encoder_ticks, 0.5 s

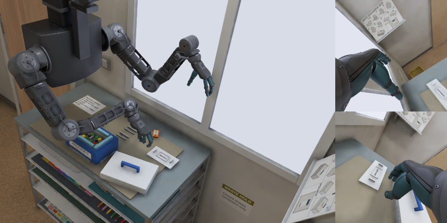R joints 35 -1 -87 88 -8 -88 87, 388 155 106, 11 0 -99, 99 0 11, 41, tips 15 22 124, 24 77 126, 6 78 126, -10 41 66. L joints 37 18 7 114 19 -115 1, 546 342 446, 0 0 -100, -100 0 0, 96, tips 15 12 123, 21 -106 124, 4 -106 125, -13 -107 122. Torso joints 601. Base. Camera 1176 -808 1270, -45 66 -60, 77 63 11
2449,2037,1054,3046,1957,1046,3044,41,15,22,124,24,77,126,6,78,126,-10,41,66,2466,2248,2133,3342,2267,745,2054,96,15,12,123,21,-106,124,4,-106,125,-13,-107,122,601,0,0,2048

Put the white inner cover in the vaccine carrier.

2468,1935,1030,2843,1959,1148,3077,24,15,28,124,24,65,126,6,66,126,-10,40,66,2466,2248,2133,3342,2268,745,2054,96,15,12,123,21,-106,124,4,-106,125,-13,-107,122,601,0,0,2048
